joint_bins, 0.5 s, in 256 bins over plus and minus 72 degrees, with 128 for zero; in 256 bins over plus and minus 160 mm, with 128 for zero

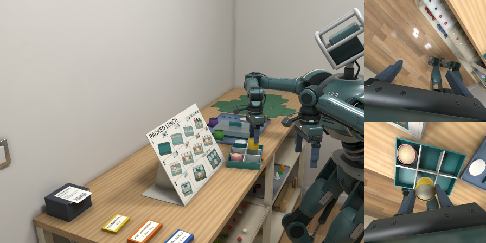R joints 90 39 -87 119 -89 93 76, 379 -118 108, 1 0 -100, 7 -100 0, 49. L joints 112 77 -87 122 -72 107 -132, 336 328 220, 0 0 -100, 0 -100 0, 110. Torso joints 383. Base. Camera 841 1389 751, -8 -94 -34, -99 10 -3

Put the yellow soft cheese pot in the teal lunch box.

121 128 120 128 119 119 127 102 128 128 127 129 128 127 128 255 130 128 128 128
